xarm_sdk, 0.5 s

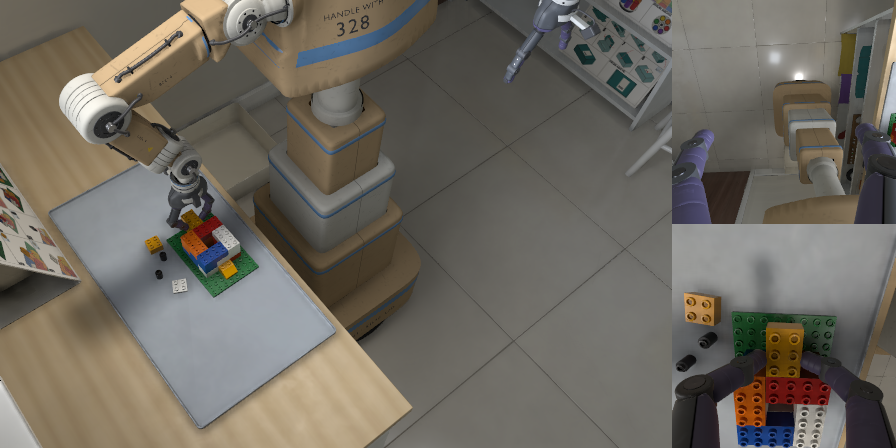R 24 -434 70, 0 1 -100, -4 100 1, 28, tips 0 -23 145, 0 22 146. L 383 143 538, 0 0 -100, 0 -100 0, 126, tips 0 75 146, 0 -74 147. Base. Camera 878 -799 1458, -39 38 -84, 62 78 6
right.set_servo_cartesian([24.2, -433.8, 70.0, 179.7, 0.0, -177.8])
right.set_gripper_position(189)
right.move_thumb(0.0, -23.0, 144.6)
right.move_index(0.0, 21.6, 145.6)
left.set_servo_cartesian([383.2, 142.6, 537.6, -179.9, 0.1, 0.0])
left.set_gripper_position(850)
left.move_thumb(0.0, 74.6, 146.0)
left.move_index(0.0, -74.0, 146.5)
base.move(0.0, 0.0, 0.0)

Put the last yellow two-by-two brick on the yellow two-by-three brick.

right.set_servo_cartesian([24.6, -435.6, 86.3, 179.7, 0.0, -177.8])
right.set_gripper_position(234)
right.move_thumb(0.0, -25.2, 144.5)
right.move_index(0.0, 26.1, 146.1)
left.set_servo_cartesian([383.3, 142.3, 537.7, -180.0, 0.1, 0.0])
